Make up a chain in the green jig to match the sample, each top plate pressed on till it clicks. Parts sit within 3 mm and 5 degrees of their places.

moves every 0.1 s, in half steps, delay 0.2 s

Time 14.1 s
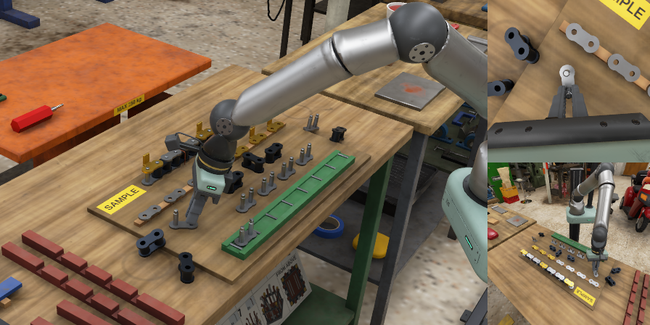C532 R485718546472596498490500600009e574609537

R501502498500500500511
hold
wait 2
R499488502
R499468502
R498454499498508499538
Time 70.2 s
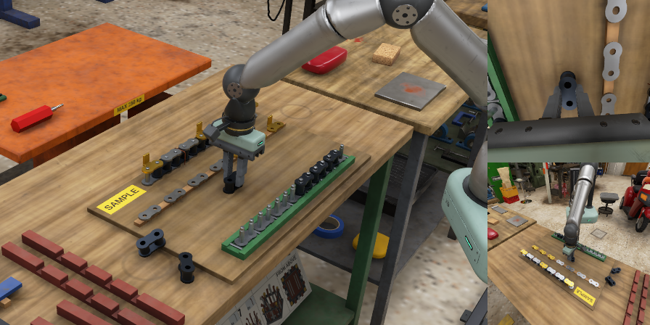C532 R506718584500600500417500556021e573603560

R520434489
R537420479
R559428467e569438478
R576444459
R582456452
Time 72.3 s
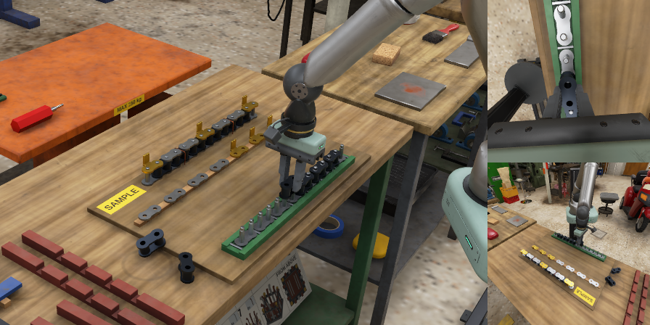C532 R535710567500600500417500556021e595585554

hold
R500502500
hold
R500502500500500500513
hold
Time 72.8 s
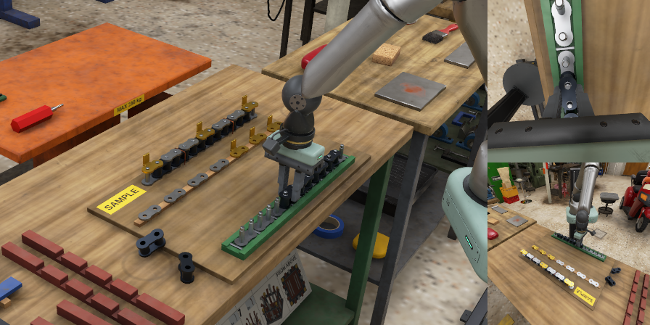C532 R535715567500600500417500556021e592587553

hold
hold
R500496500
R500478500
R496458499500500500508e526484495
R482442489499502502500
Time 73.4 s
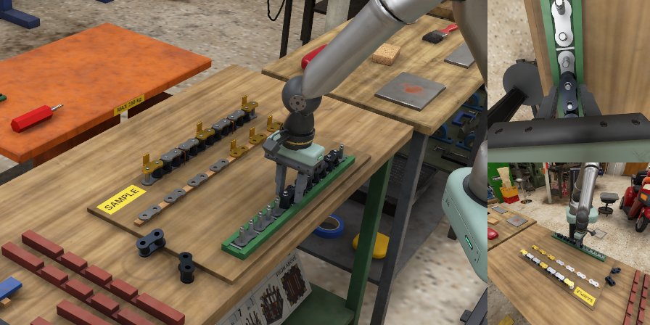C532 R535715567500600500417500556034e592587554

R463442475499504502500
R436466461502508501500
R416498450502510501500
R408514443501510502500
R408512443501510502500
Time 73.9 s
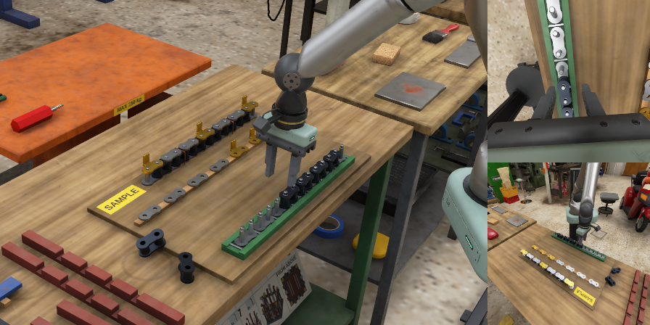C532 R527702562499600500419499559042e596585551

R406512443501510502500e447560460
R406514443499510502500e446566462
R408514443499512504500
R408512443501512504500
R408512443501510504500
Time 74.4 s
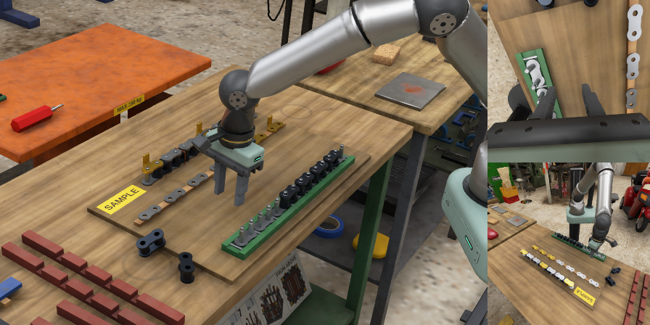C532 R498706545498600502426497567042e577605539

R407512445501510504500
R413512449499510502500
R418512452499510502500
R437518464
R460526479499504504500
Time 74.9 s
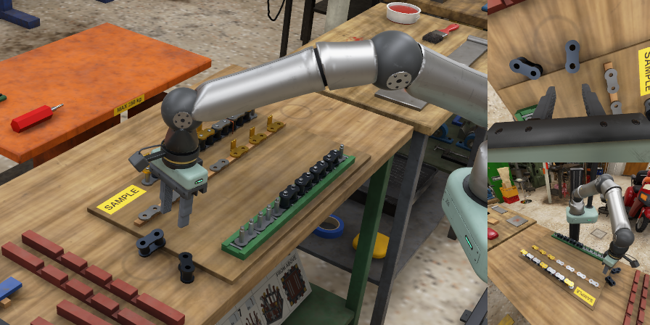C532 R474709530496600503433495574042e562632537

R480520490
hold
R498500499500500500500
hold
hold
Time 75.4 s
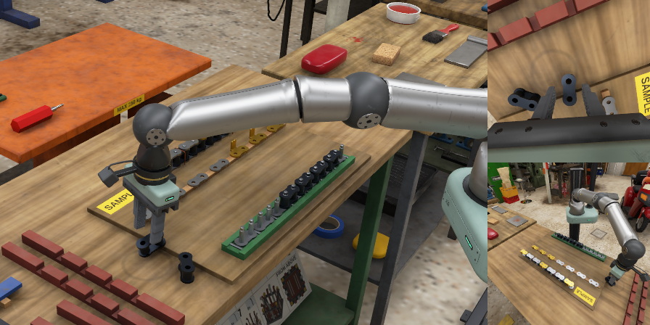C532 R466713525495600503435494576042e558643539

R503514505504502501500
R505526505508504500500
R505532505506504500500
R506530508
R505518505
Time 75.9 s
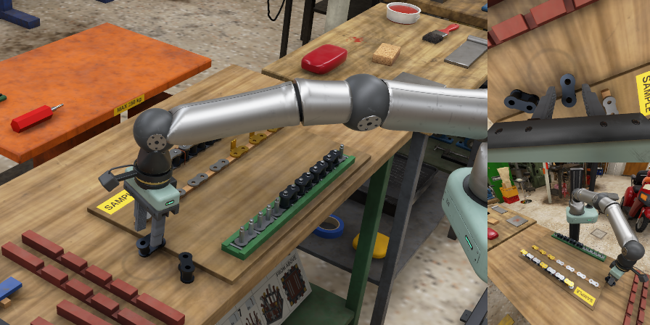C532 R467716526495600506436492577042e558644538

hold
hold
R500500500500500500460
R500500500500500500460
R500500500500500500460
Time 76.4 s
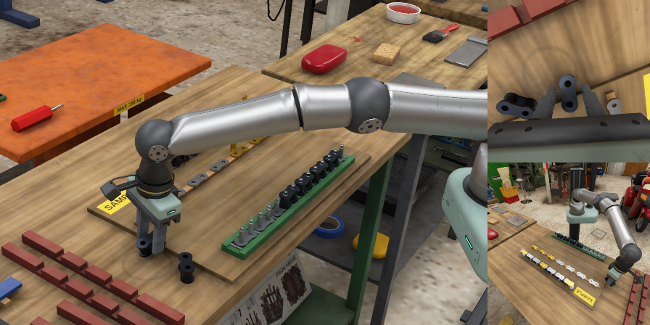C532 R468720527495600507437491577042e558644537

R500500500500500500490
R500496500500500500490
R501480502500500500490
R507458504
R526436511499498502500
R548428522498494501500e548386484
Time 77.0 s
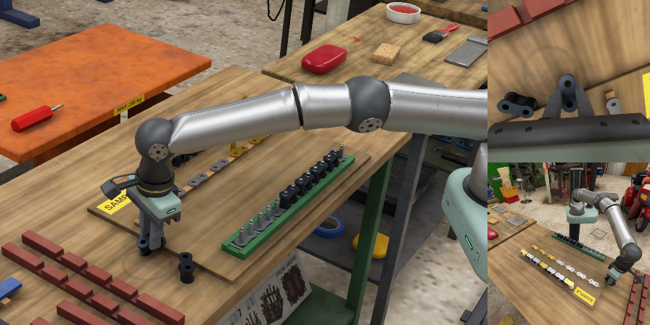C532 R468718527495600507437491577021e559643537

R568442531491490504500e562372494
R581468537486486504500
R590480542486484504500
R596482541488484505500
R598484544488486505500
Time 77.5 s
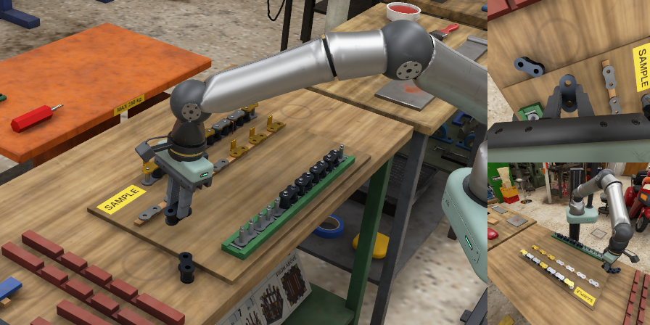C532 R482704534491600500432494573021e572614536

R598484544488486505500
R598484544486486504500
R596484543487486503500
R588492541489486503500
R577504536489486503500e543468541
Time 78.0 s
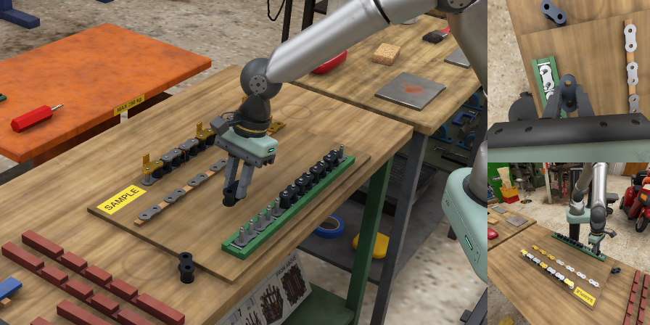C532 R508699545486598486422497563021e590589550

R551520525493492502500e518486526
R524534511e492502512
R508530502e487508503
R502512501e494504500
hold
